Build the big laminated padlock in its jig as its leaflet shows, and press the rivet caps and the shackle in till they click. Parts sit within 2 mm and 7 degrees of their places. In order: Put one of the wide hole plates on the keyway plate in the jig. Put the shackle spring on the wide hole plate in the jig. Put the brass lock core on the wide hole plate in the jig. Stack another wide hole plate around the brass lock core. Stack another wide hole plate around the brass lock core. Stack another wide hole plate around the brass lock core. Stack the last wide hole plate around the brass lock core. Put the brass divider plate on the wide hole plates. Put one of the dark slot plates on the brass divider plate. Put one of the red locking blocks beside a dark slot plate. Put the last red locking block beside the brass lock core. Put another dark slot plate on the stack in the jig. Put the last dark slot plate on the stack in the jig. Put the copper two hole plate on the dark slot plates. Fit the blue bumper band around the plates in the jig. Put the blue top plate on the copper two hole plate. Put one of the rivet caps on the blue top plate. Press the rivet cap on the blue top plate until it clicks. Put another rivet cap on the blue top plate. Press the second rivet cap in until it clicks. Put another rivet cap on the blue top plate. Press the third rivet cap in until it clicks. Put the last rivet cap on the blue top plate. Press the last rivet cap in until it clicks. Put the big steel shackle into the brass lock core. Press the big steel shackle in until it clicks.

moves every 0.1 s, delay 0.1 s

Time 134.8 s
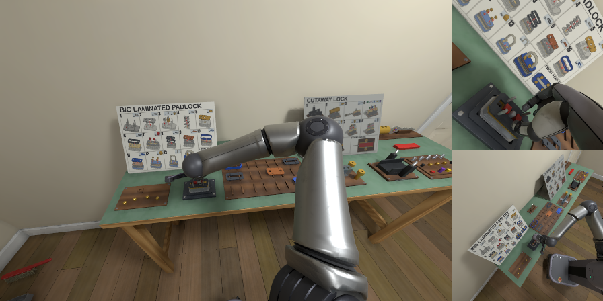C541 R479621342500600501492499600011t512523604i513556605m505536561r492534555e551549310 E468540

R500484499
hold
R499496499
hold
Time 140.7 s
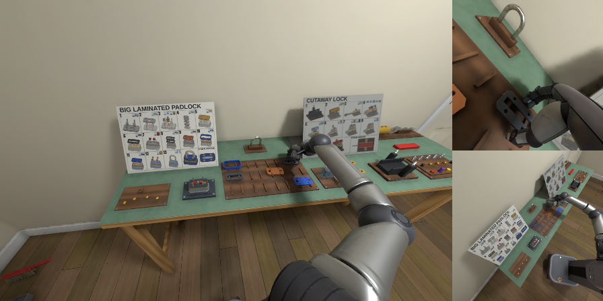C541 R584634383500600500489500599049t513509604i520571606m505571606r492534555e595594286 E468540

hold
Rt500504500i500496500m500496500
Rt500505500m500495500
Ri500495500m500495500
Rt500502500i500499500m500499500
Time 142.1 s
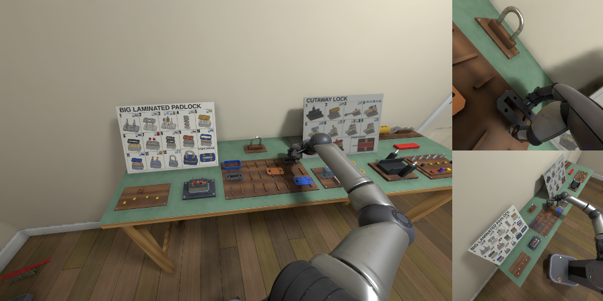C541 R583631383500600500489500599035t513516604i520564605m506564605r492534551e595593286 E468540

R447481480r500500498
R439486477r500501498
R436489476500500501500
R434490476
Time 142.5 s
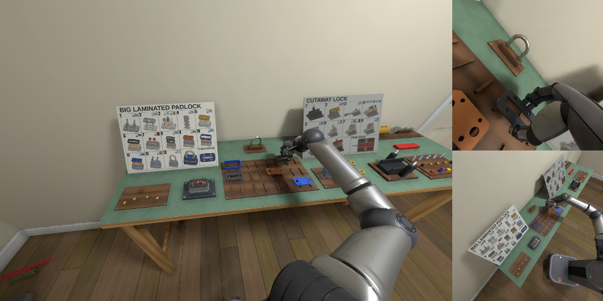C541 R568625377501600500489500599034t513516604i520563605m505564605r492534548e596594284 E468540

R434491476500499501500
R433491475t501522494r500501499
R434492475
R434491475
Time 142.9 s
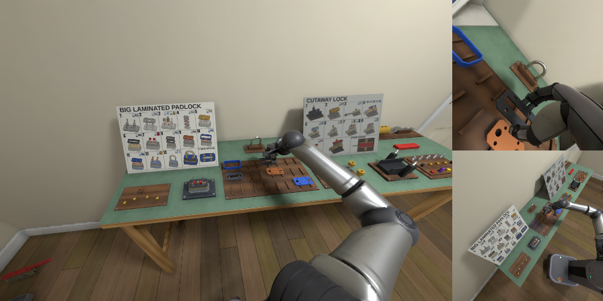C541 R547622369500600500488500599034t513516604i520563605m505564605r492535548e595590287 E468540

R434491475
R434491475
R434492475
R434492475500499500500
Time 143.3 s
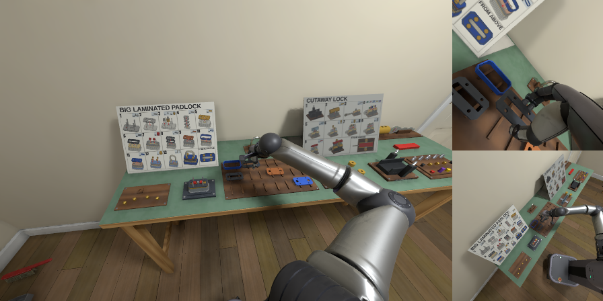C541 R527620361500600500488500599034t513516604i520563605m505564605r492536547e590579294 E468540

R434492475
R433492475
R433494475
R433496475
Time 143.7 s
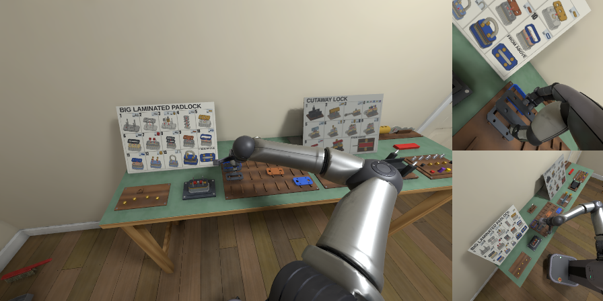C541 R506617353500600501488499599034t513516604i520563605m505564605r492536547e578564303 E468540

R435499475
R439502476
R448503480
R459504484
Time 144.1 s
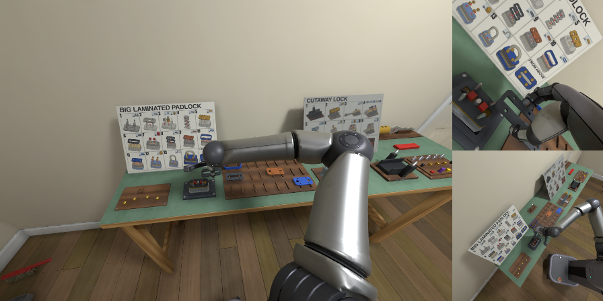C541 R487617346500600500488500599034t513516604i520563605m505564605r492536547e560554309 E468540

R474503489
R486501494
hold
hold
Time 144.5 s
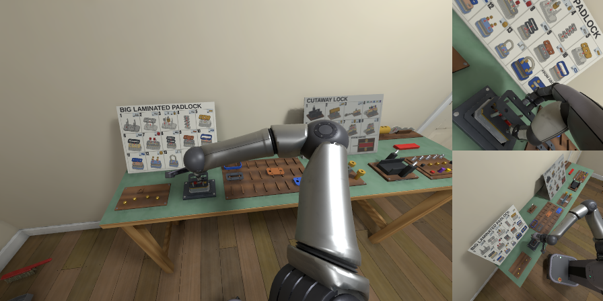C541 R478618342500600500488500599034t513516604i520563605m505564605r492536547e554552310 E468540

hold
hold
R500500498499500502500
R501500496499500503500
R501502496499500503500
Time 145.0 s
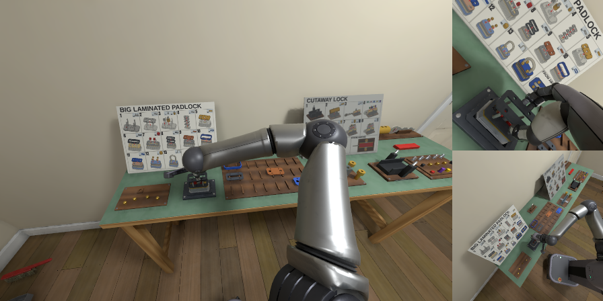C541 R478619342499600500487500599034t513516604i520563605m505564605r492536547e555552310 E468540

R500504497
R499505498
R499506499
R499506499
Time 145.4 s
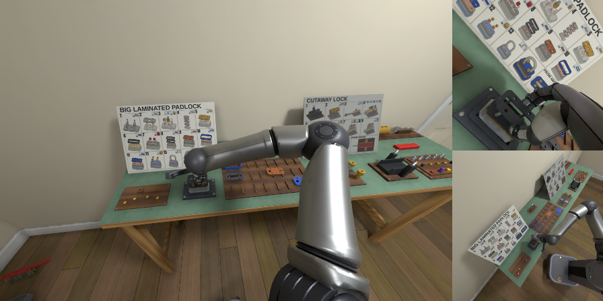C541 R478620342497600499487501599034t513516604i520563605m505564605r492536547e555553311 E468540

R500506499
R500506499
R500506499
R499506499
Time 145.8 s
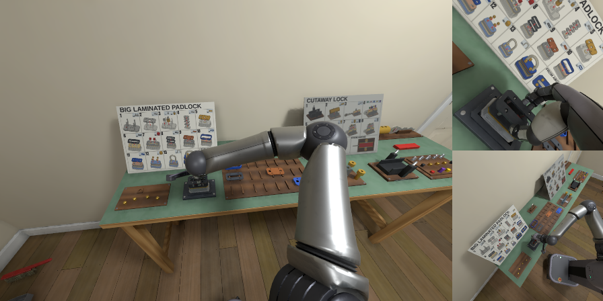C541 R478622342497600499487501599034t513516604i520563605m505564605r492536547e555554311 E468540

R499506499
R499506499
R499506499
R500506499
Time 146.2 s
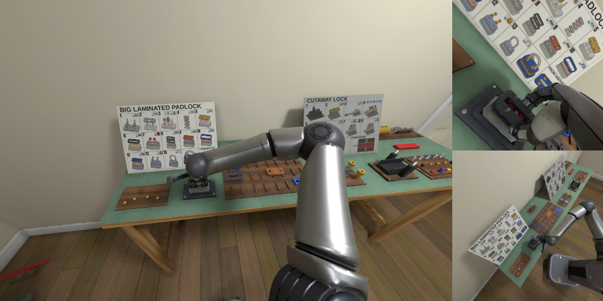C541 R478625342497600499487500599034t513516604i520563605m505564605r492536547e554554311 E468540

R500506499
hold
hold
R499499499
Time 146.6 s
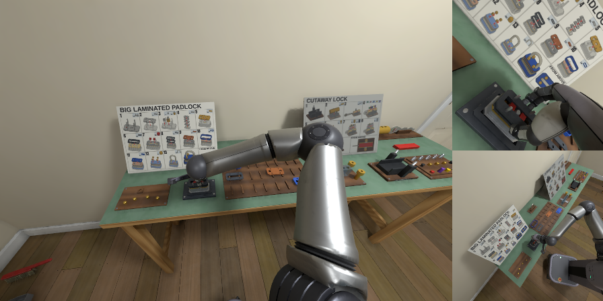C541 R478626342497600499487500599031t513518604i520562605m505562605r492536547e554555312 E468540

Rt501523494i499489498m501489498r500501500
hold
hold
hold
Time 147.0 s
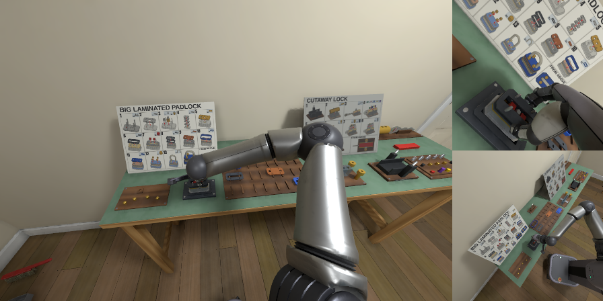C541 R478625341497600499488500599031t513517604i520561605m506562605r492537547e553554311 E468540

hold
R499496499
R499495499
hold
R499495499
hold
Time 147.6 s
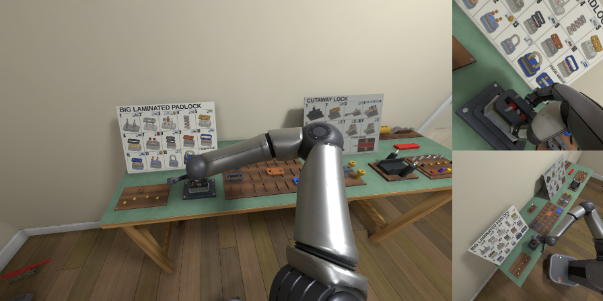C541 R478625341497600499488501599032t512517604i520562605m506562606r492537547e554554311 E468540

hold
R499496499499500501500
R500496499496500502500
R500497500493501502500
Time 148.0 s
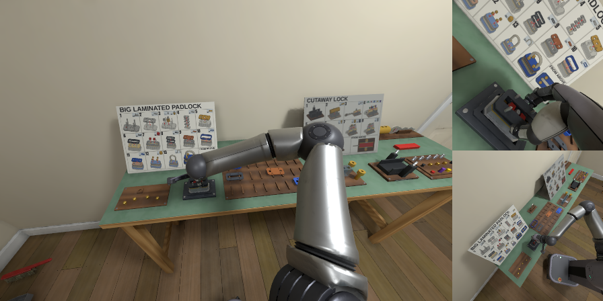C541 R478625341496600497488502599032t512517604i520562605m506562606r492537547e554554311 E468540

R500497499491501502500
R500498499490501502500
R500498499489501502500t503523493m499488495
R499500499491500502500
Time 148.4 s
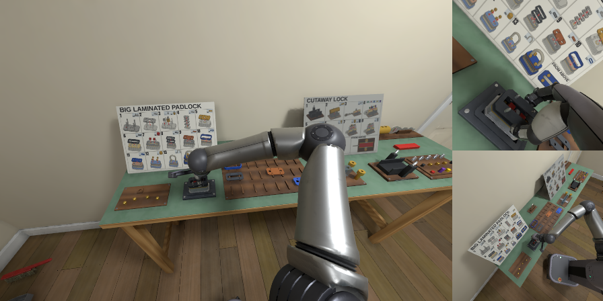C541 R478624341494599487489512599031t512518604i520560605m506563606r492537547e555555311 E468540

R499502499494500501500
R499503498
R500505498i499493498m499486496
hold
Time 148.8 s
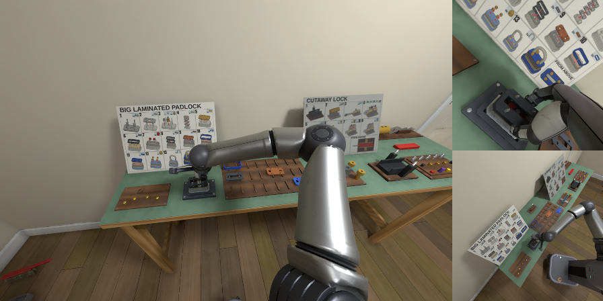C541 R478625342493598483489516598030t512518604i519558604m505564604r492537547e555556312 E468540

Ri500495499m499487497
R499499499499500500500
hold
hold
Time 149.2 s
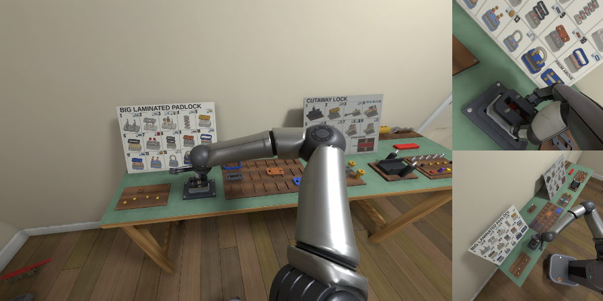C541 R478625342493598484489516598030t512518604i520558605m505564605r492537547e555556312 E468540

hold
Ri499494499m500486497
hold
R500500498498501500500t502514497i500496499m500491498
Rt500502500i500499500m500498500
Rt500499500i500501500m500501500
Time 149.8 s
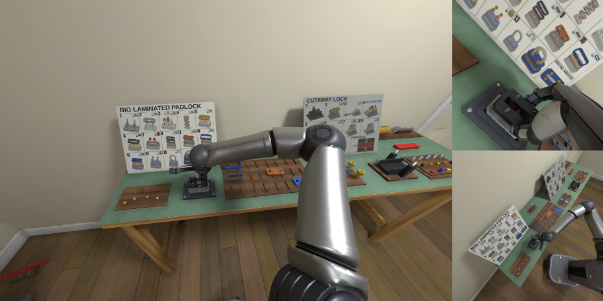C541 R478625341493598483489516598031t512517604i520558605m505564605r492537547e555555312 E468540

R499500499t500498500i500503500m500503500
R499500499501500499500t500497500i500504500m500504500
R499499499506499497500t500493499i500507500m500507500r500499501
R500499499511498495500t500492500i500510501m500508501r500499504
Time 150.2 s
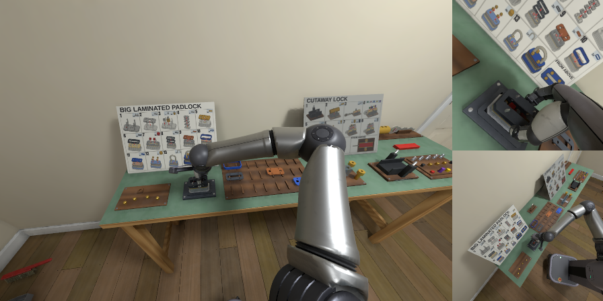C541 R478625341495599485489514598041t512512604i519564605m506569605r492536548e555555311 E468540

R500499499514498494500t501495500i501511500m500503500r500498506
R500499498513498495500i500506500m500499500r500498506
R499499498509499497500i500501500r500499504
Rr500499503
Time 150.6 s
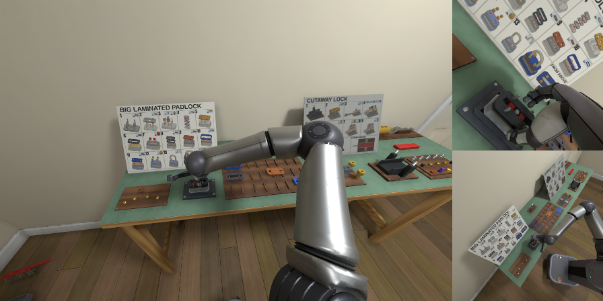C541 R478625342500600498488502599049t513509604i520571605m505570605r492534554e553553311 E468540

Ri500498500
Rr500500501
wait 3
R500499499
hold
R501499499
hold
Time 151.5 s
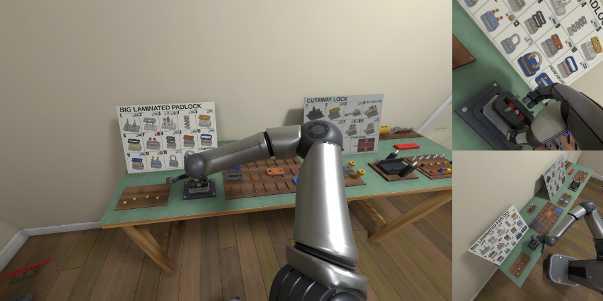C541 R478624342500600499488501599048t513509604i520570605m505570605r492534555e552553311 E468540

hold
hold
R498493501
R497488503
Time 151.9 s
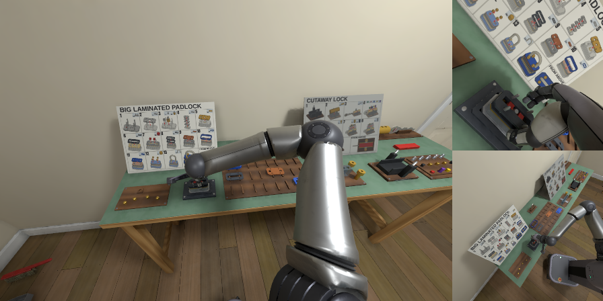C541 R479624342500600499488501599048t513509604i520570605m505570605r492534555e553553311 E468540

R495487509
R495491514
R496495513
hold
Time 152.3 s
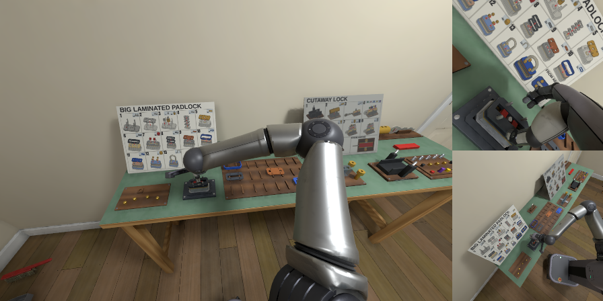C541 R477621345500600499488501599048t513509604i520570605m505570605r492534555e552552311 E468540

hold
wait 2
R499500499
R499501499
R499502499
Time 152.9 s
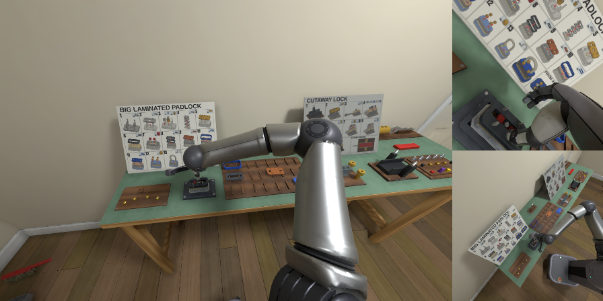C541 R477621346500600499488501599048t513509604i520570605m505570605r492534555e551552311 E468540

R499503499
R499503499
R499503499
R500503499
